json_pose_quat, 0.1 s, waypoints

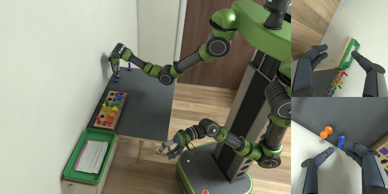R 565 -677 97, 10 -6 -99, -17 98 -8, 28, tips 0 -23 146, 12 21 146, -12 22 147. L 499 109 162, 71 0 -71, 71 0 71, 60, tips 0 39 145, 12 -38 146, -12 -38 147. Base. Camera 764 595 1045, -24 -69 -69, -95 33 0
{"right": {"position": [0.565, -0.677, 0.097], "rotation": [0.049, -0.086, 0.994, -0.035], "gripper": 0.028, "thumb": [0.000, -0.023, 0.146], "index": [0.012, 0.021, 0.146], "middle": [-0.012, 0.022, 0.147]}, "left": {"position": [0.499, 0.109, 0.162], "rotation": [0.270, 0.652, 0.654, 0.272], "gripper": 0.060, "thumb": [0.000, 0.039, 0.145], "index": [0.012, -0.038, 0.146], "middle": [-0.012, -0.038, 0.147]}, "base": [0.000, 0.000, 0.000]}

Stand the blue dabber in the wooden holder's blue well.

{"right": {"position": [0.565, -0.676, 0.093], "rotation": [0.050, -0.089, 0.994, -0.036], "thumb": [0.000, -0.024, 0.146]}, "left": {"position": [0.500, 0.110, 0.162]}}
